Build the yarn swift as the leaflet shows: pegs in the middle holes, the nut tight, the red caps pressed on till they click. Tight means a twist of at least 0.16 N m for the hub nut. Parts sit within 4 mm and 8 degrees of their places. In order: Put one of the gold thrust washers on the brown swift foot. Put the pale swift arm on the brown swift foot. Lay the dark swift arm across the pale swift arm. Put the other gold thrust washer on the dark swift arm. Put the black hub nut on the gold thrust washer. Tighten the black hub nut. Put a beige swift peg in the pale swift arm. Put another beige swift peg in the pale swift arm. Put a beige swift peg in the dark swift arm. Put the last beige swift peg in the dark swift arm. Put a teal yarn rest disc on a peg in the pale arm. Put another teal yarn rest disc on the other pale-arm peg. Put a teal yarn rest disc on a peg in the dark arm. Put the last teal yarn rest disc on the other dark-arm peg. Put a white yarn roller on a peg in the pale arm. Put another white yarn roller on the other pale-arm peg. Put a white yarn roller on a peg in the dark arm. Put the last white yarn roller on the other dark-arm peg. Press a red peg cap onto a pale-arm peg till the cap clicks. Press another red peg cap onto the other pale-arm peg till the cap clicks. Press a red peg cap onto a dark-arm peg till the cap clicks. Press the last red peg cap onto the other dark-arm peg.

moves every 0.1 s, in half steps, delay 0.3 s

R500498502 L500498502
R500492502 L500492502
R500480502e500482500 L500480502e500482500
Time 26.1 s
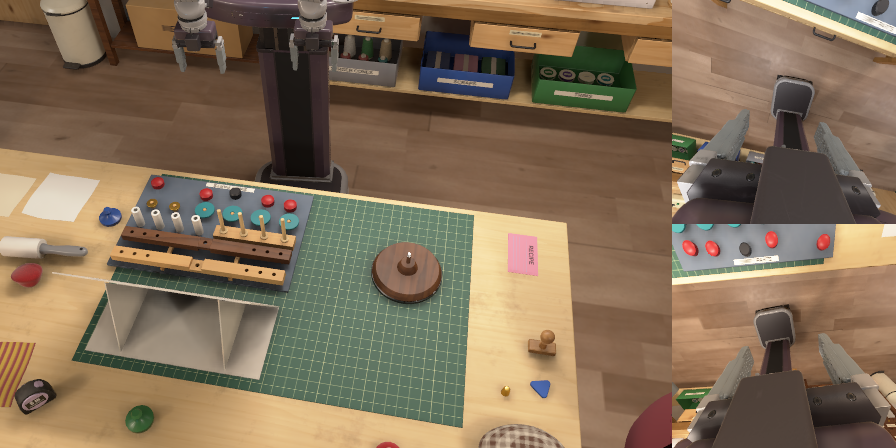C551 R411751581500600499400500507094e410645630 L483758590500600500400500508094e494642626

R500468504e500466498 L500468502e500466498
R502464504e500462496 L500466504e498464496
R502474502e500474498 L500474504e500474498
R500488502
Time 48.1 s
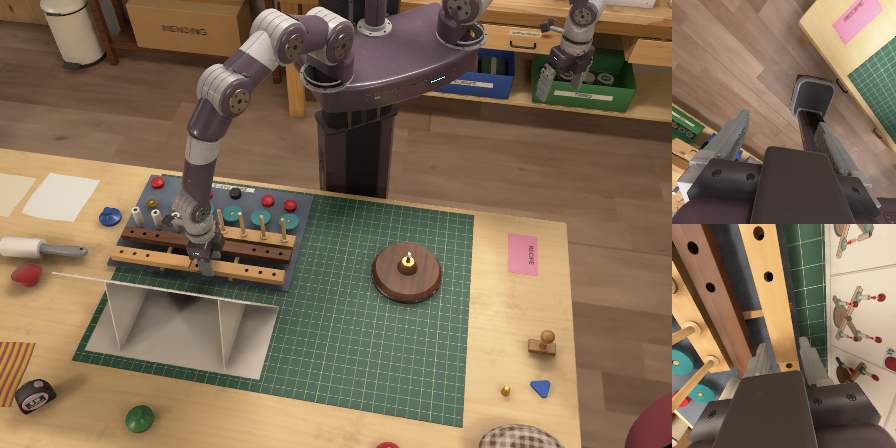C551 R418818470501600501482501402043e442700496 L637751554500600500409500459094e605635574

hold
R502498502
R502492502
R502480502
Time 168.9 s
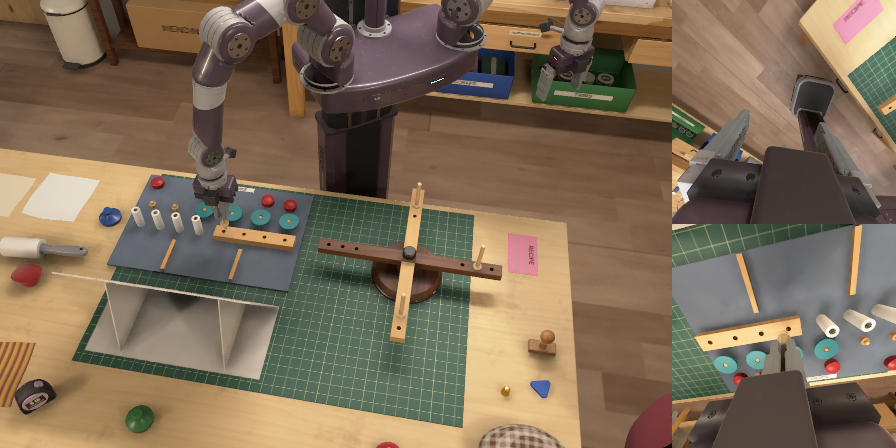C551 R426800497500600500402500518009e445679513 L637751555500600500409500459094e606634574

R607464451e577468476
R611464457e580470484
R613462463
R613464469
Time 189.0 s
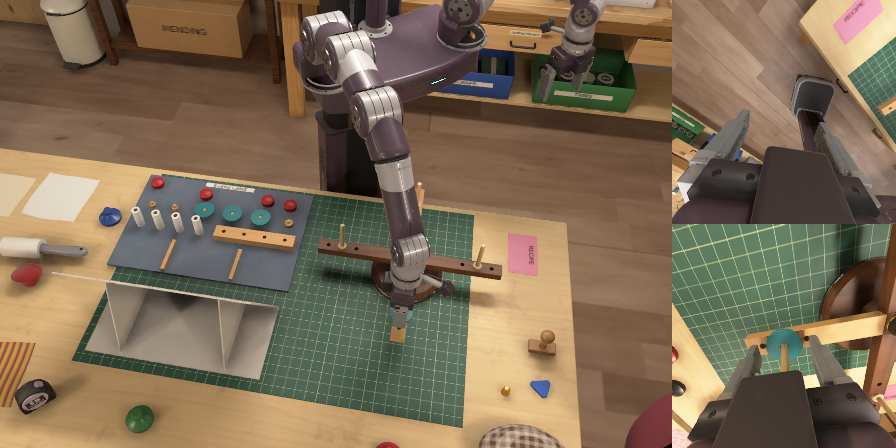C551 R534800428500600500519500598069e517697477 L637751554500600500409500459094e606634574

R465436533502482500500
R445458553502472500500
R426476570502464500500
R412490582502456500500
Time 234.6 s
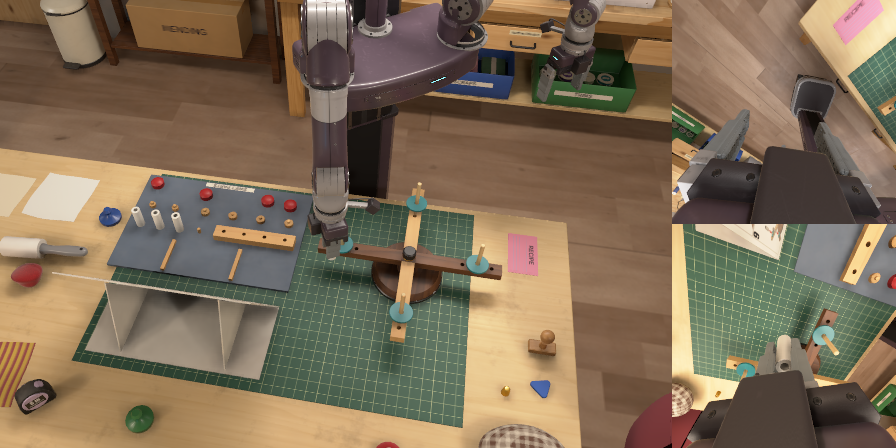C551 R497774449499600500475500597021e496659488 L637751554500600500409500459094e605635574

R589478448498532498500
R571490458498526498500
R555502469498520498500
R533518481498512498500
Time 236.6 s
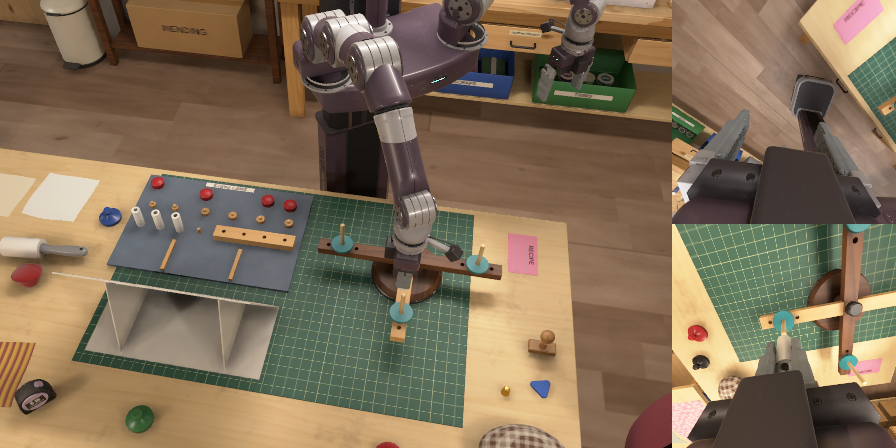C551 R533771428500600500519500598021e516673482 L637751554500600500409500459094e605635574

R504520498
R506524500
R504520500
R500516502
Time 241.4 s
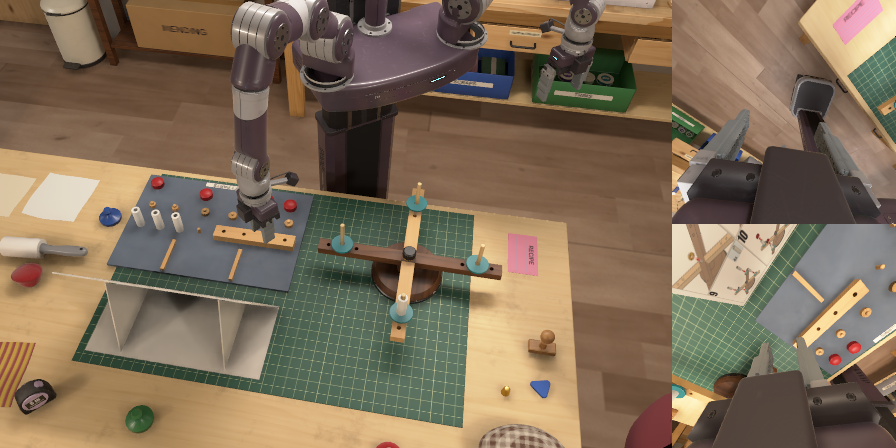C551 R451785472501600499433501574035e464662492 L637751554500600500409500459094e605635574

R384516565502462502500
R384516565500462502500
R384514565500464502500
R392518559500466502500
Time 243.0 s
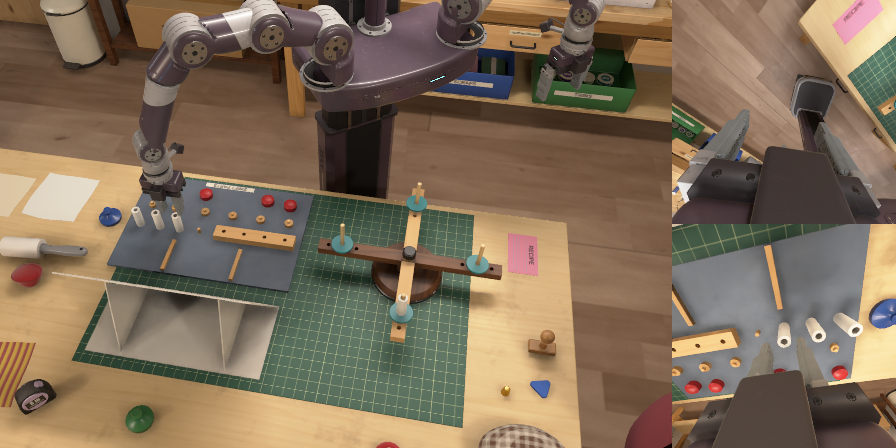C551 R391803504501600500402501518035e423686519 L637751555500600500409500459094e605635574

R502498500
R504498500
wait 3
R504508502
R504520504
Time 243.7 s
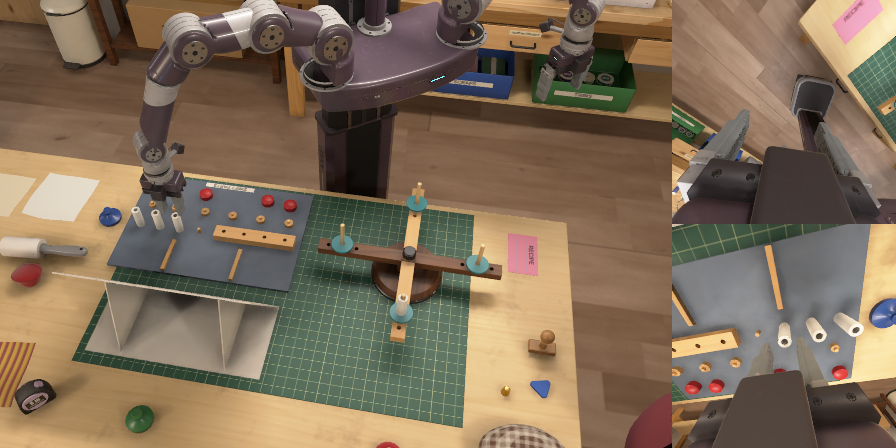C551 R392803504500600500402500518035e424686518 L637751555500600500409500459094e605635574

R502536504
R502548502
R502548502
R502540502
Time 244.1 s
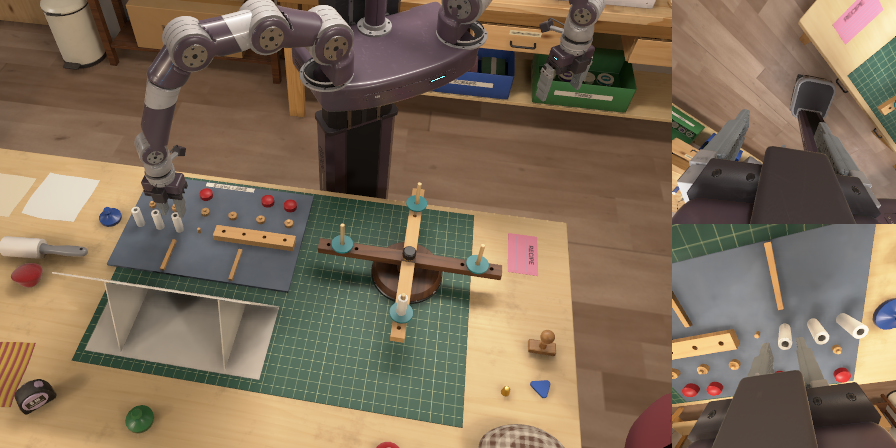C551 R392806504500600500402500518035e423688518 L637751555500600500409500459094e605635574

R502526502
R502514500498500502465
R502506500
hold
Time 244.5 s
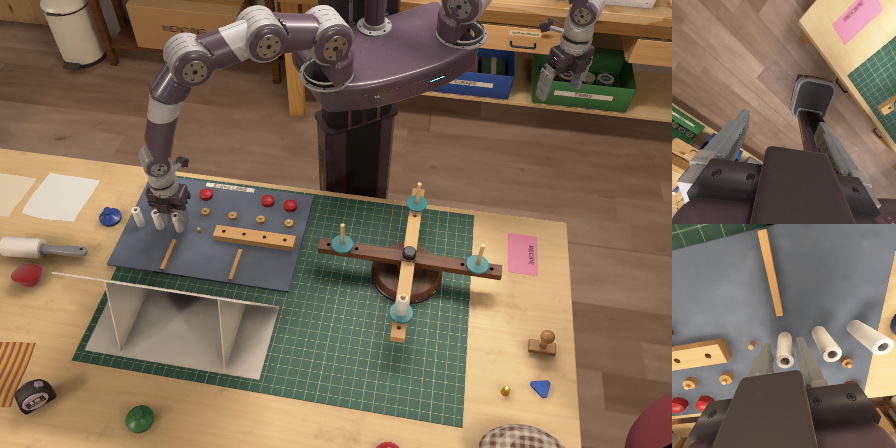C551 R392816505501600500402501518035e422697518 L637751554500600500409500459094e605635574

hold
R502500502
R502492502
R502482502
R502464500
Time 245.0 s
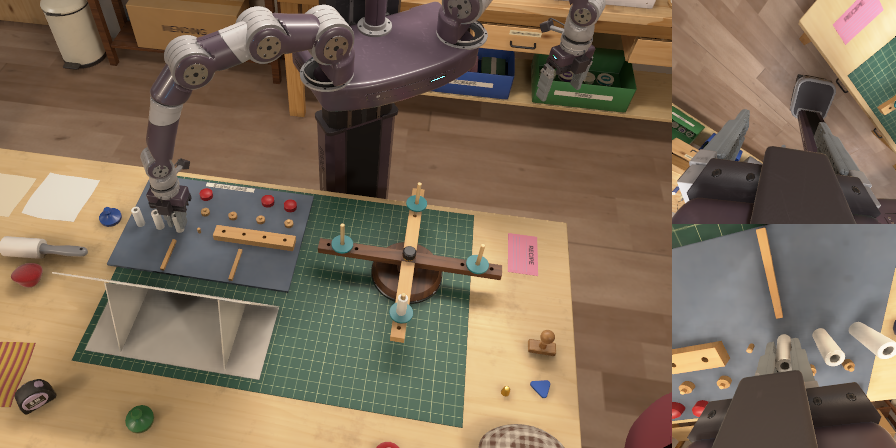C551 R392817504500600500402500518021e421699518 L637751555500600500409500459094e605635574

R506448500
R516432492502504500500
R532426483502508500500
R559426468500516498500
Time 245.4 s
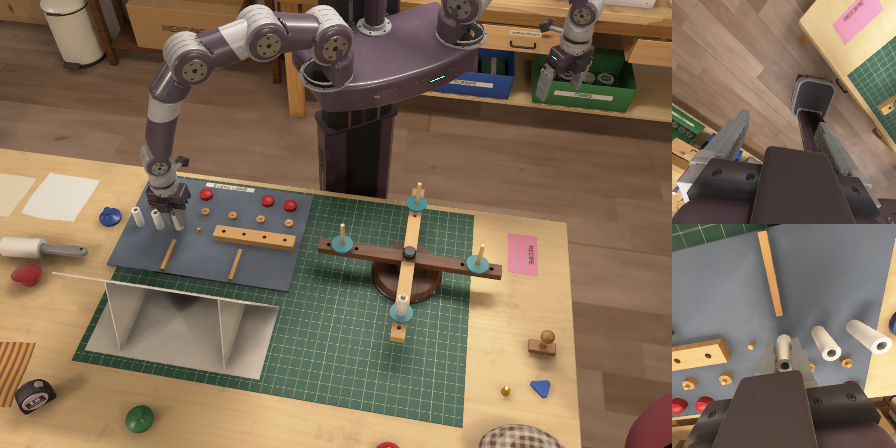C551 R392814504500600499402500518021e422695518 L637751554500600500409500459094e605635574

R581434452500522498500
R598448443500528498500
R608460439500530498500
R616468439500532498500
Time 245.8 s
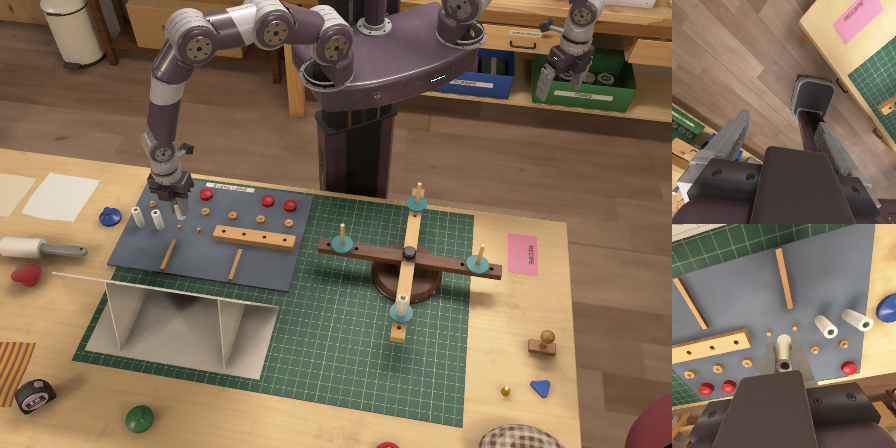C551 R399799501499600500403499524021e428680516 L637751555500600500409500459094e605635574

R616472441500532498500
R619474449500534498500
R621472455500534498500
R623472463500534498500
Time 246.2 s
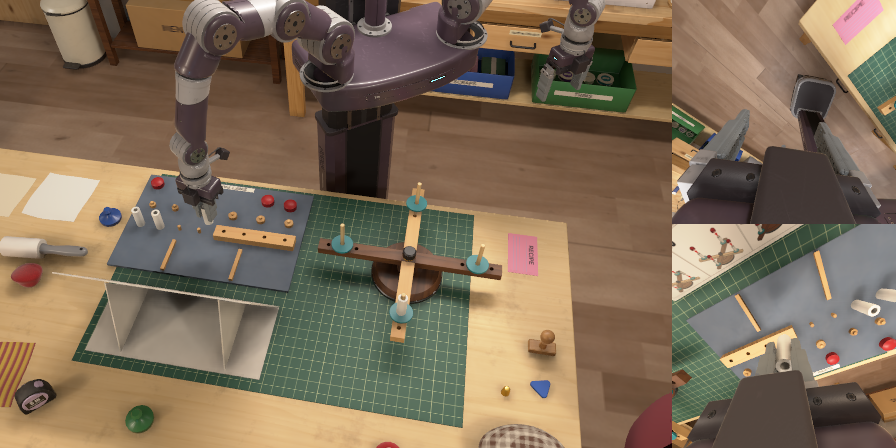C551 R421790487499600500411499545021e442668505 L637751554500600500409500459094e605635574

R627472471498536498500
R629470481498536498500
R628470491500536498500
R630470503500538498500
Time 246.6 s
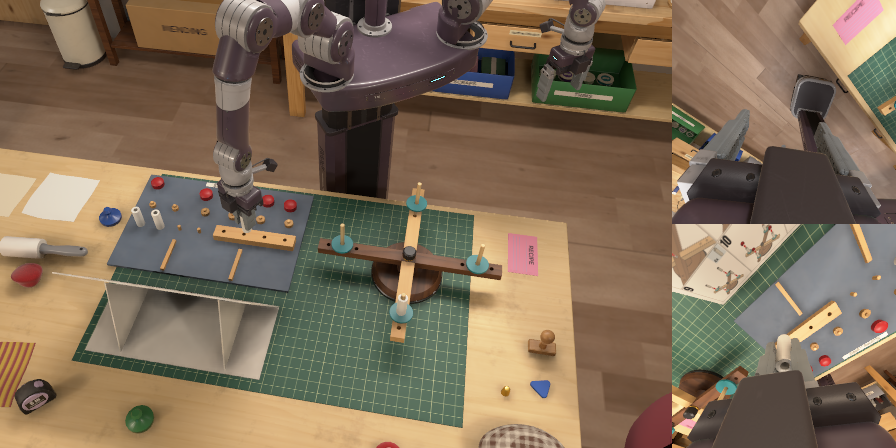C551 R446784477499600501425499566021e460661497 L637751554500600500409500459094e605635574

R630472511500538498500
R625472521500536498500
R623472531500536498500
R621472541500536498500
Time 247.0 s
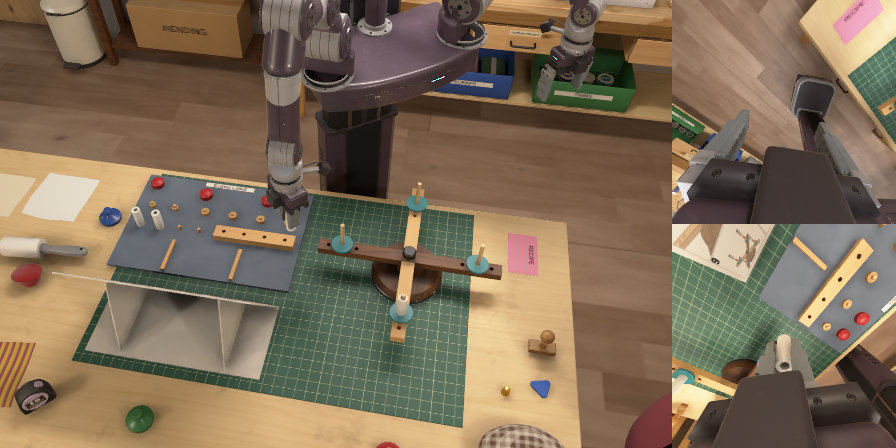C551 R474778475499600500445499584021e480654495 L637751554500600500409500459094e605635574

R619472549500536498500
R617472557500534496500
R614474563500534496500
R610476569500534498500
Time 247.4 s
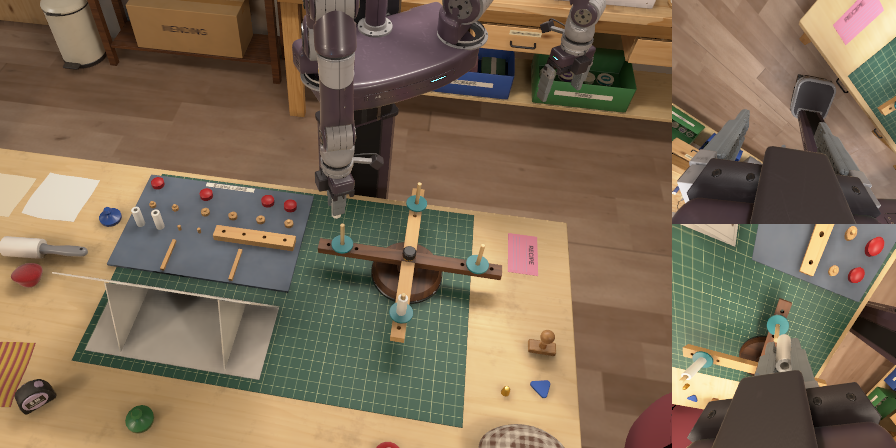C551 R501772480498600500470500595021e499648500 L637751554500600500409500459094e605635574

R606478571502532498500e567482554
R596484569502528498500
R586490560502526496500
R569500550502522496500
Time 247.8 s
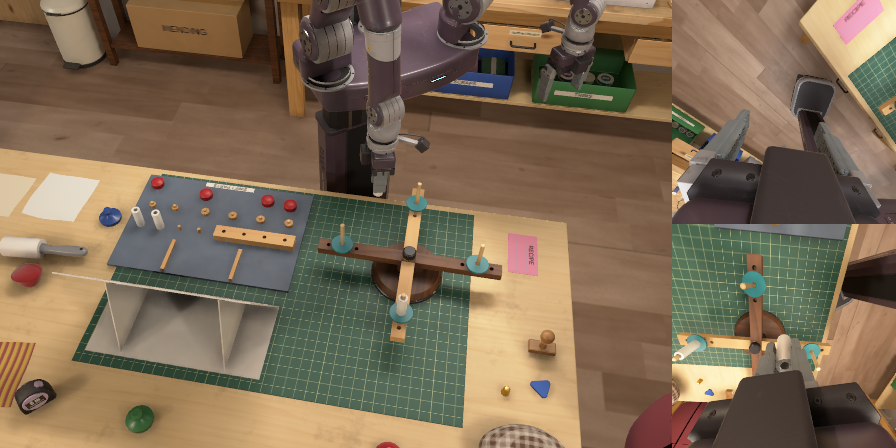C551 R526767493499600499495501600021e516643512 L638751554500600500409500459094e605635574

R553510539502516498500
R533520523500510498500
R516526512500506498500
R504524504
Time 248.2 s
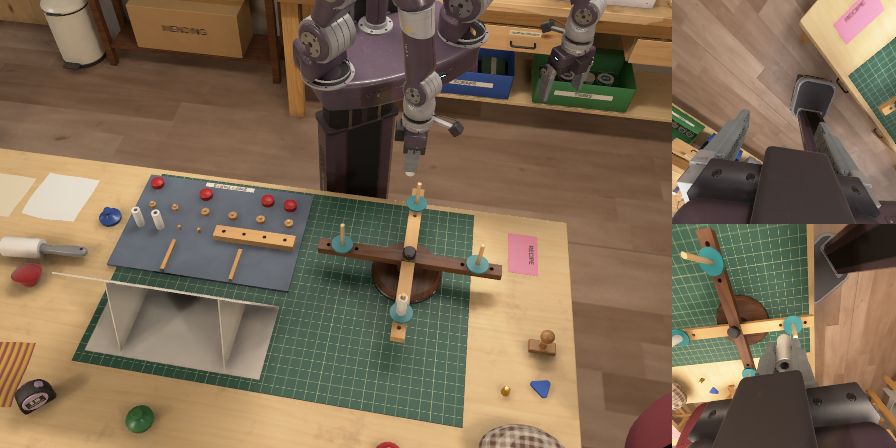C551 R544765506499600499514501599021e527642522 L638751555500600500409500459094e606634574

R500516500
hold
hold
hold
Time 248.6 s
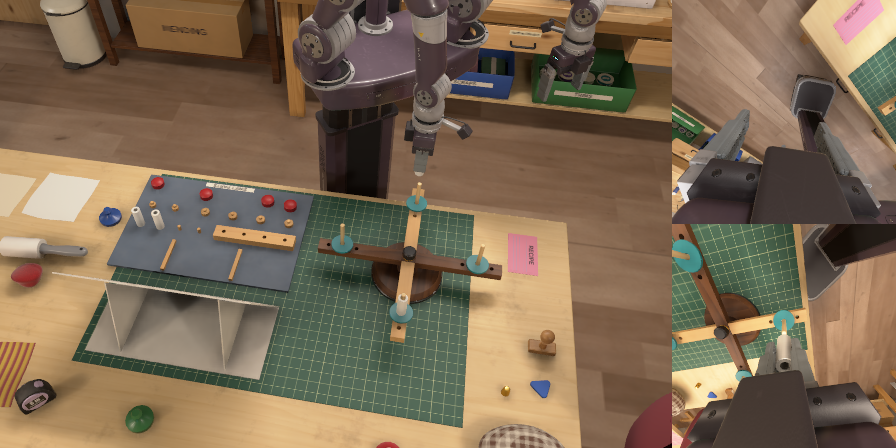C551 R549770509500600500519500598021e533646522 L638751555500600500409500459094e606634574

hold
R496500502
R494500502
hold
hold
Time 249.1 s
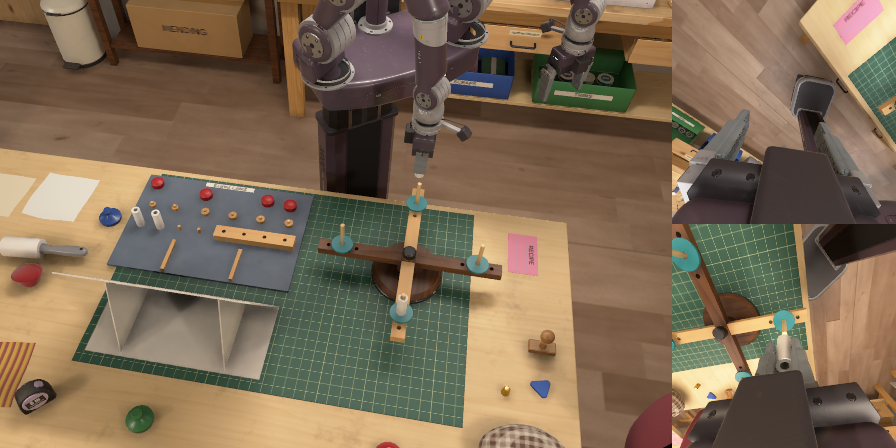C551 R549771509500600500519500598021e533647521 L638751555500600500409500459094e606634574

hold
R498504502
R502512500
R506522498
R508526498
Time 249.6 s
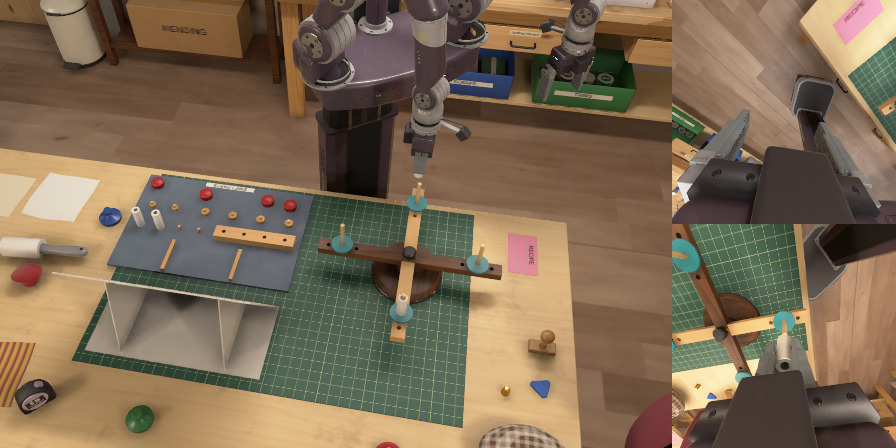C551 R549771509500600500519500598021e533647521 L638751555500600500409500459094e606634574

R504522500
R500516500
R494512502
R490514504
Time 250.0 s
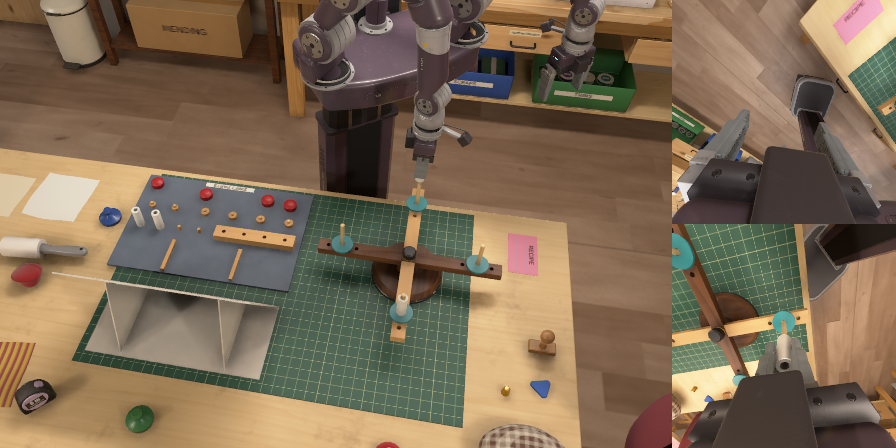C551 R550775509500600500519500598021e536651519 L638751555500600500409500459094e606634574

R494518504
R498520502
R500512500
hold
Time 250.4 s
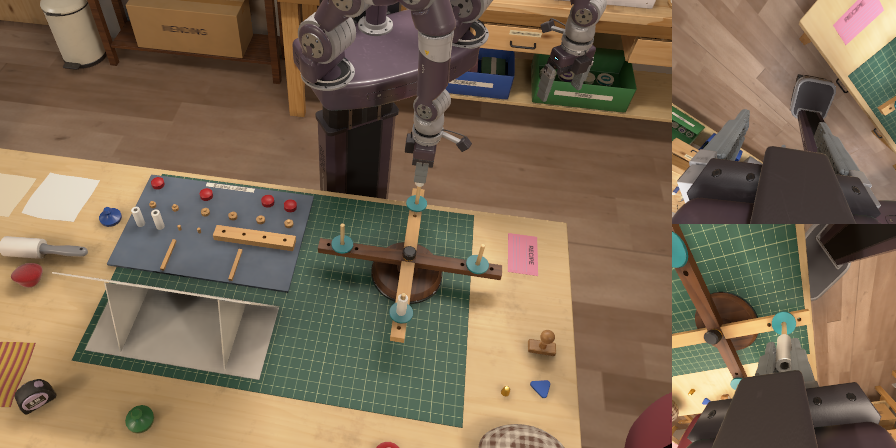C551 R550779509500600500519500598021e538654518 L638751555500600500409500459094e606634574

hold
hold
R496508502
R498520502
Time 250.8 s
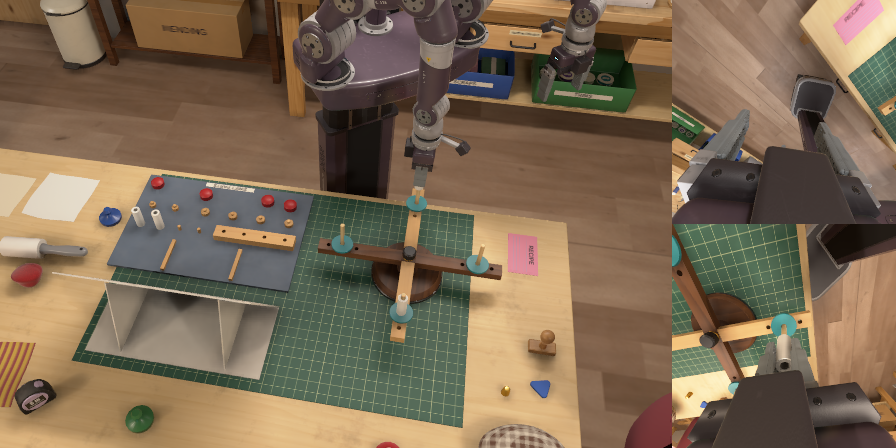C551 R550782509500600500519500598021e540656517 L638751554500600500409500459094e606634574

R498538500
R498550500
R496548502e512548492 Le498500500
R496538502e500540500 Le498500500
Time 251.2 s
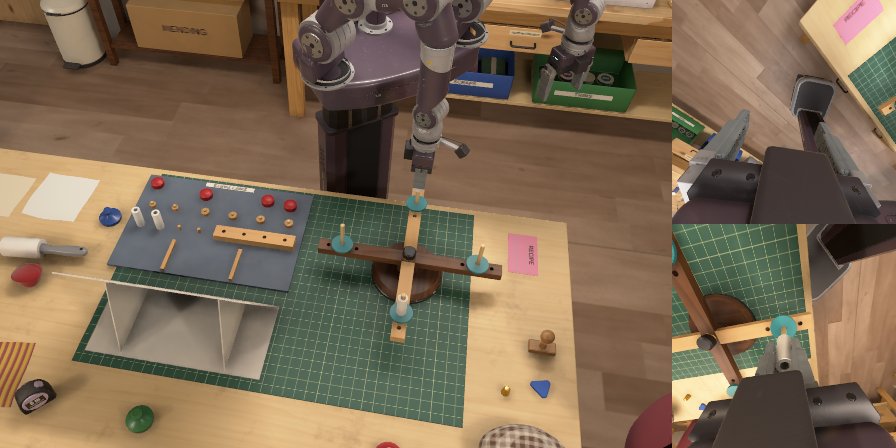C551 R550785509500600500519500598021e541658516 L638751555500600500409500459094e606634574

R496526502e498528502
R496516502500500500517e498518502 Le498504502
R498508500
hold
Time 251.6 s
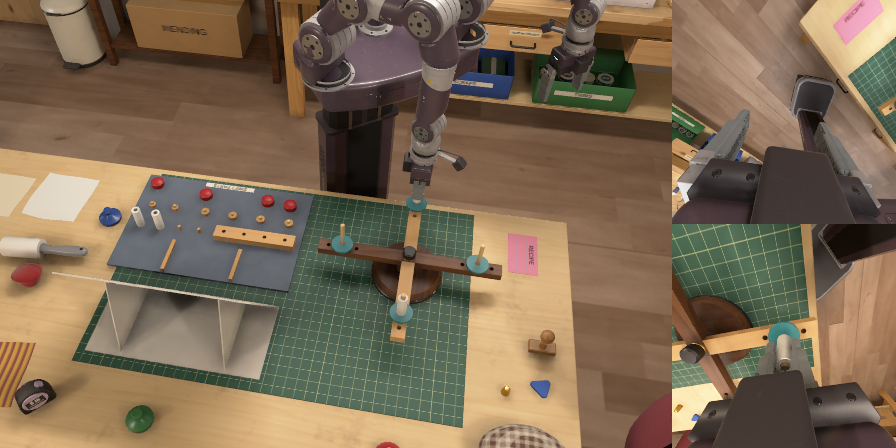C551 R550795509500600500519500598021e544668514 L638751554500600500409500459094e606635574

hold
R498496502
R498490502
R498480502
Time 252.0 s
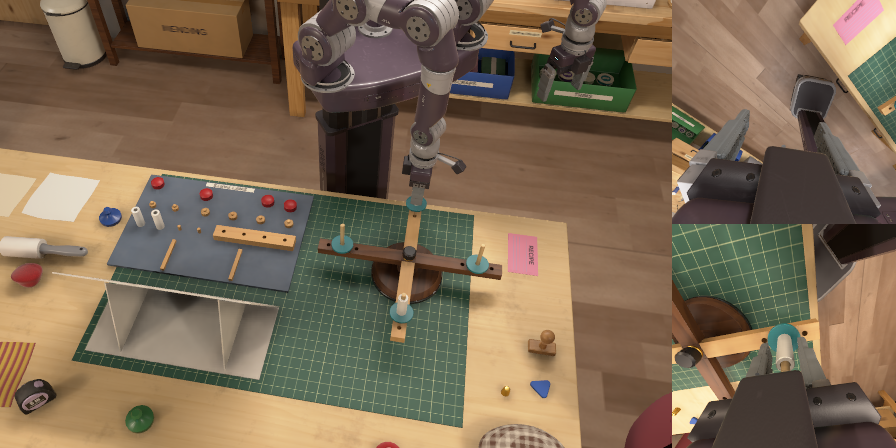C551 R550797509500600500519500598038e543671514 L638751555500600500409500459094e605635574

R498462502e500462500 Le502500500
R494444500e502444496 Le500500500
R482434492500496500500
R464434481500490500500
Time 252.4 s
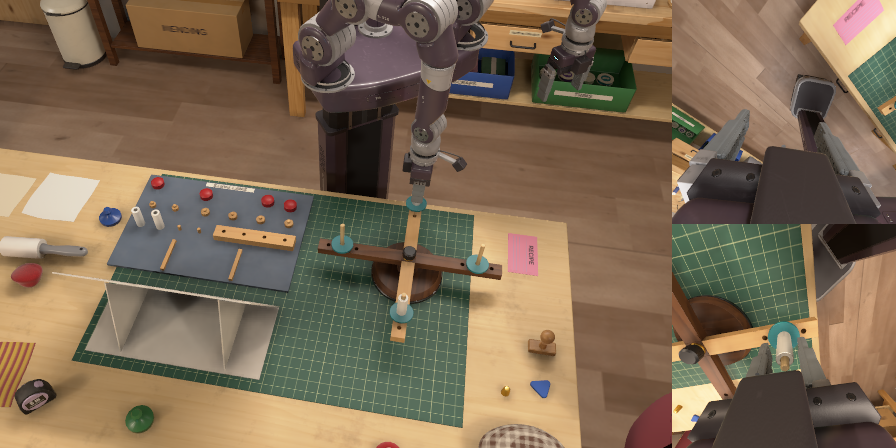C551 R550794509500600500519500598038e543669515 L638751555500600500409500459094e605635574

R439446466500484500500
R413462454502478500500
R396478441502474500500
R388492435500470500500
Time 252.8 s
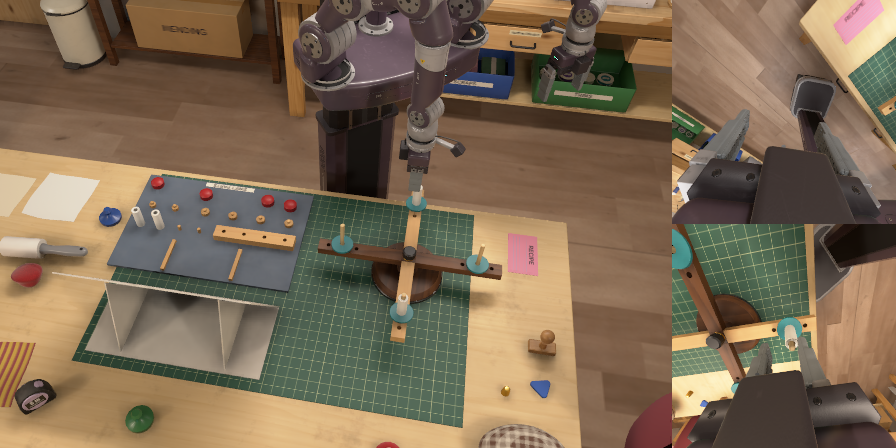C551 R543779505500600500512500599038e534653513 L638751555500600500409500459094e605635574

R384500435500470500500
R386502439502470500500
R384502441502468500500e397504463
R379500445500466500500e392506481
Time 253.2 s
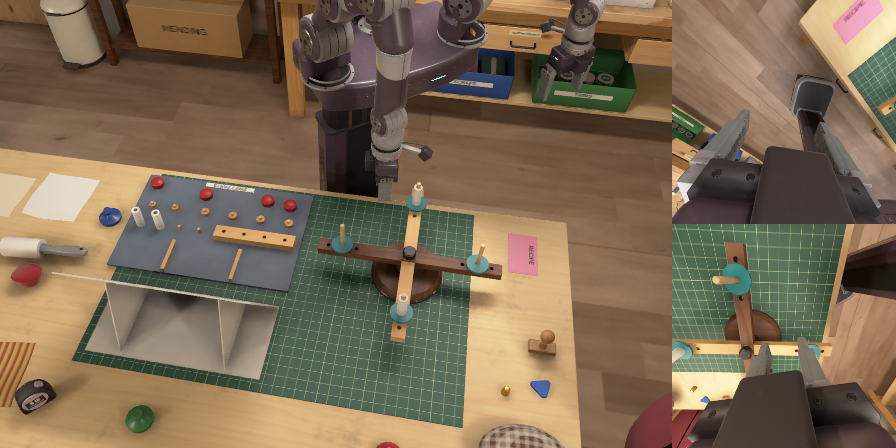C551 R523777493500600499494501600038e521651504 L637751554500600500409500459094e605635574

R375500453498466498500e394506489
R373504463498468500497e398510489
R369508471500466500497e400514493
R368510481500464502500e404516499
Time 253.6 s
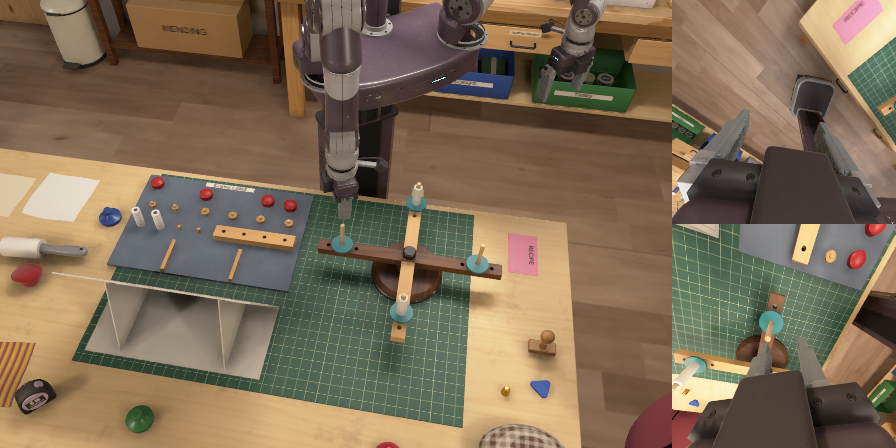C551 R498778481500600500470500595038e499652494 L637751554500600500409500459094e605635575

R366510490498464502500e404518509
R366508500498466502500e408520516
R368508511500466502500e411520522
R367508519500466504500e415522526
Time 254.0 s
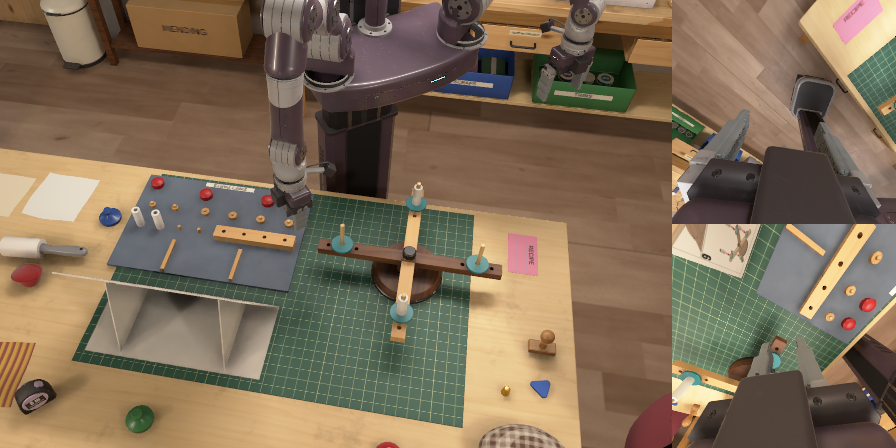C551 R466780475501600500444501583035e472656493 L637751554500600500409500459094e605635575

R369508527500466504500e419522532
R371508535500466502500e421524536
R375508543500466502500e425526540
R377508549500468502500e431526544
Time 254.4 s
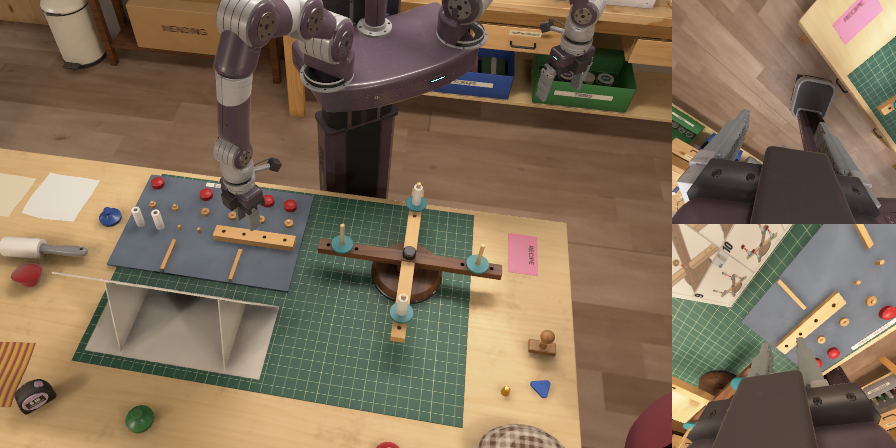C551 R442782477501600500428501569035e458659497 L637751554500600500409500459094e605635574

R379508555500468502500e435528548
R382508561500470504500e439530550
R384510563500470504500e441536550
R388516565500470502500e443546547
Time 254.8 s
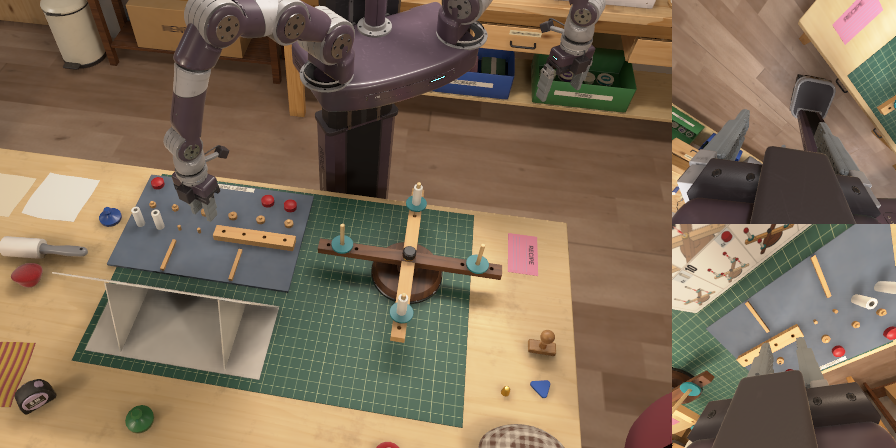C551 R415784486502600500413501549035e441665506 L637751554500600500409500459094e605635574

R398528559500474502500e447556545
R413538552500478502500e455564535
R437548538502482502500e465564523
R459552525502488504500e476560513
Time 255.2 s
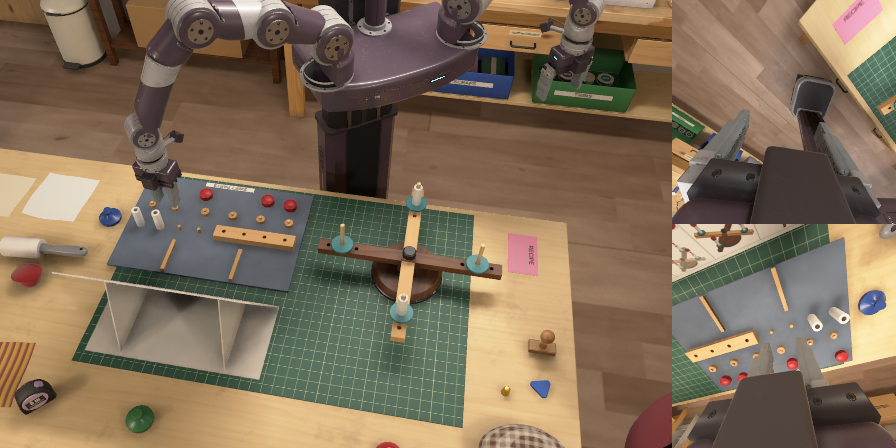C551 R390787499501600499404501529035e428673517 L637751555500600500409500459094e605635574

R480548513500494504500e486550508 Le506496498
R494538506
R500526502
R502516502
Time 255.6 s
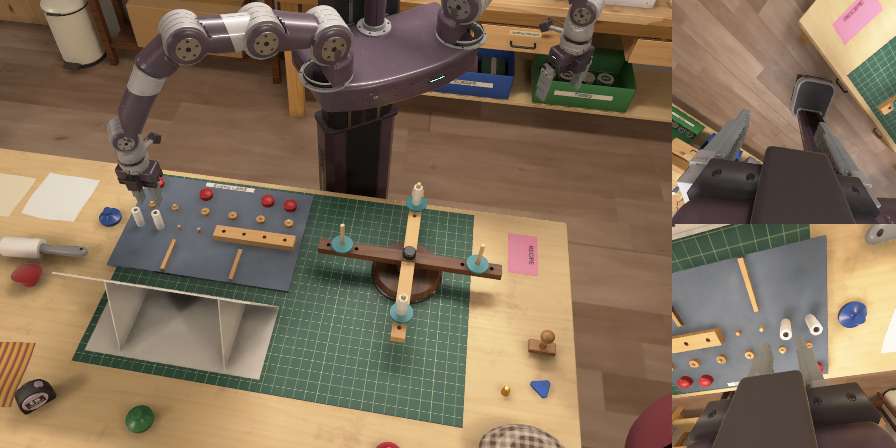C551 R378799507501600500402501518035e420689523 L637750555500600500409500459094e605635574

R502506502
hold
hold
hold
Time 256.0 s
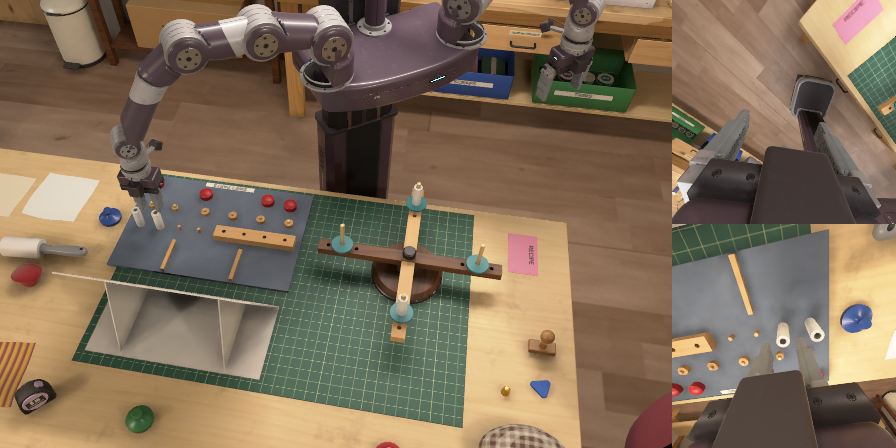C551 R377803507500600500402500518035e419692523 L637751555500600500409500459094e605635574

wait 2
R504498500
hold
R504498500
hold
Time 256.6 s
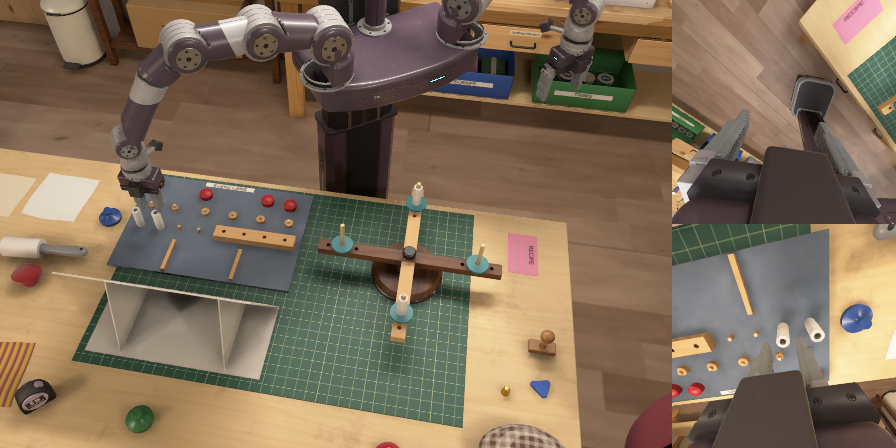C551 R378803507500600500402500518035e419692523 L637751555500600500409500459094e605635574

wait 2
R502506502
R502520502
R502536502
R502548502
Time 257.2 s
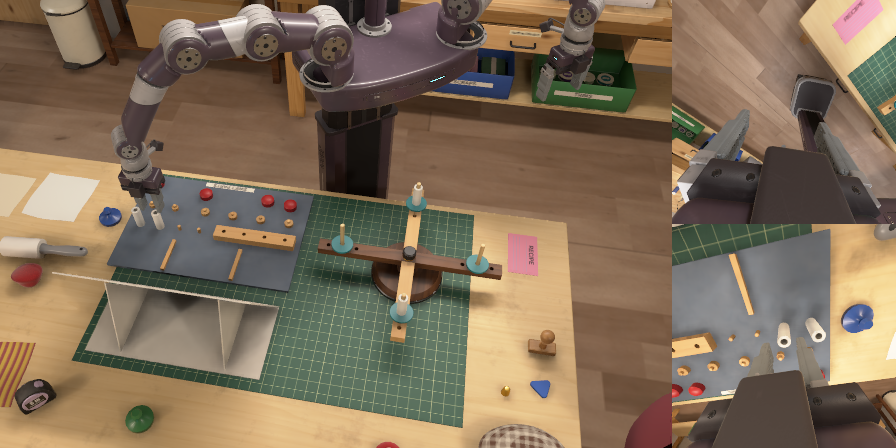C551 R378803507500600500402500518035e419692522 L637751555500600500409500459094e605635574

R502548502
R502540502
R502528502
R502516500500500500465
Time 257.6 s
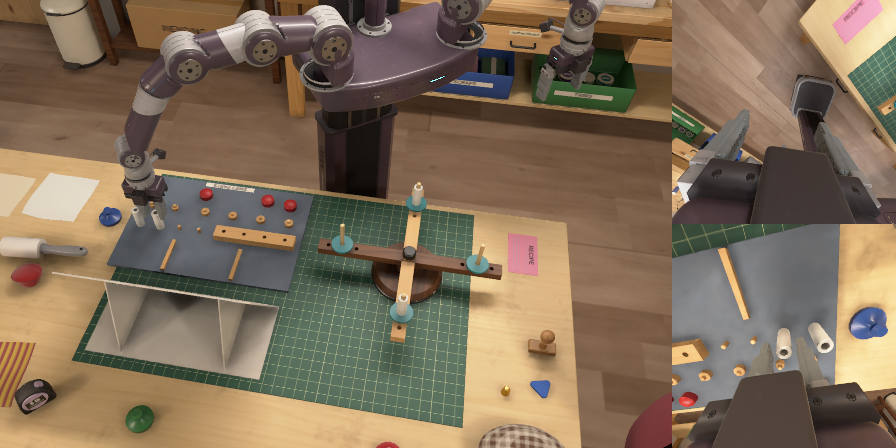C551 R378812507500600500402500518035e419699522 L637751555500600500409500459094e605635574

R504506500
R502500500
hold
R502498500
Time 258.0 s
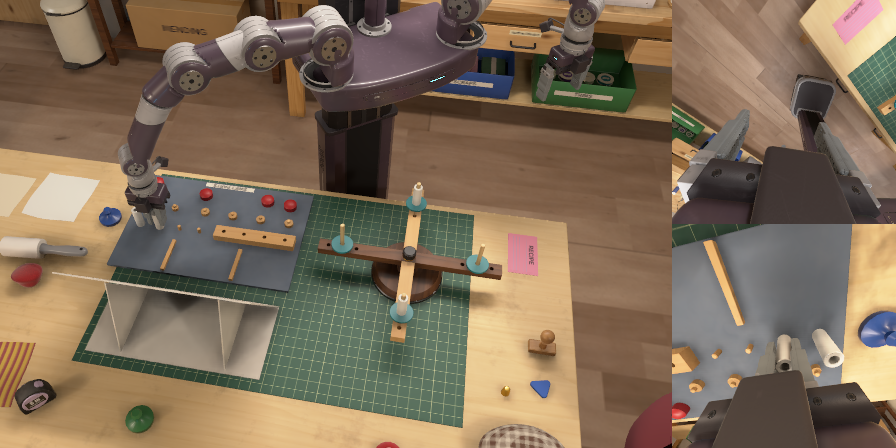C551 R378817507501600500402501518021e418706522 L637751555500600500409500459094e605635574

R502492500
R502480500
R502466500
R508456500
R524452491
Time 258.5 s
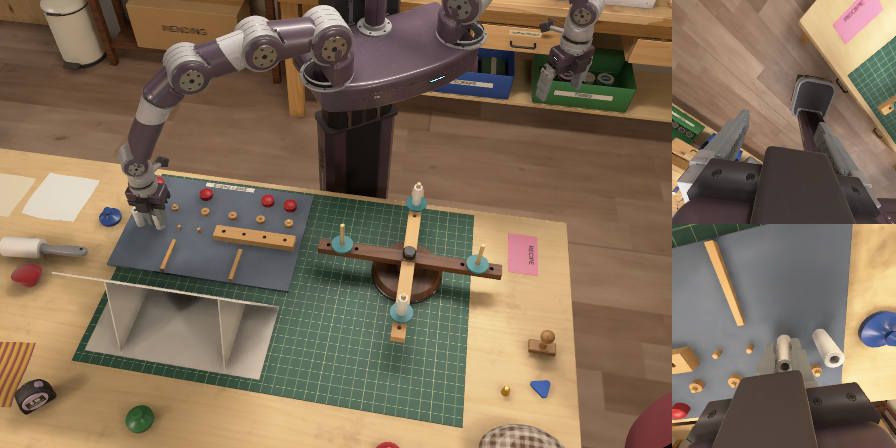C551 R378817507500600500402500518021e418705522 L637751555500600500409500459094e605635574

R545456479500500500500
R569458466
R589462456
R603466451
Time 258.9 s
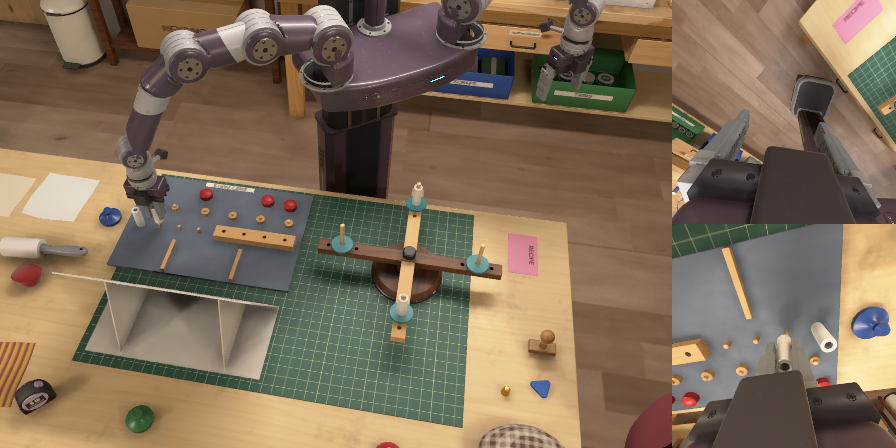C551 R380809506500600500402500518021e419696521 L637751555500600500409500459094e605635574

R611468447
R615470445
R617472447500500498500
R617472449
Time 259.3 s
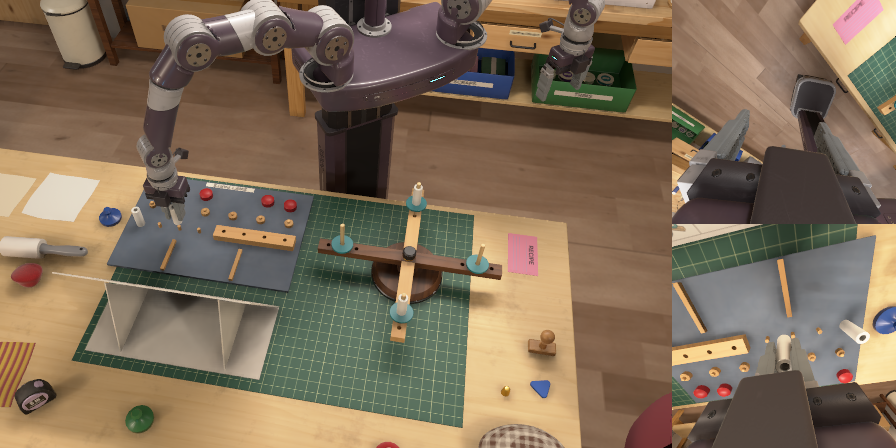C551 R400800496499600500402499518021e430680511 L637751555500600500409500459094e605635574

R619472451
R619472453
R621472455500500498500
R619472459
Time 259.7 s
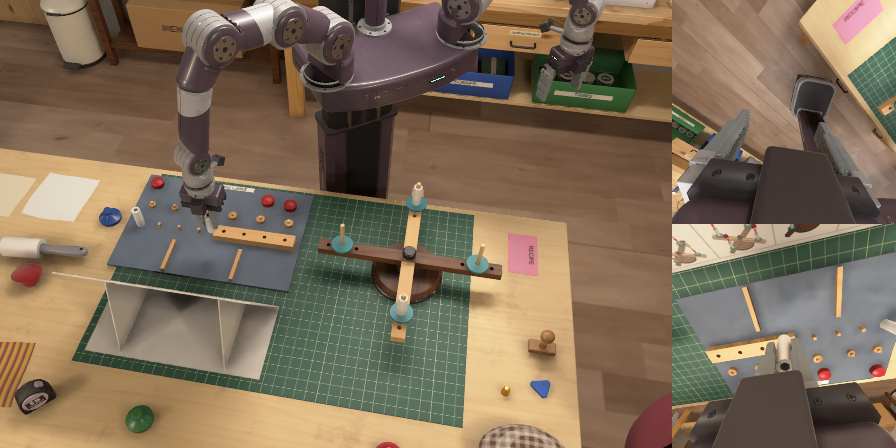C551 R422795485499600500402499518021e441673502 L637751554500600500409500459094e605635574

R621472461
R623472463
R623474467
R625474471500500498500
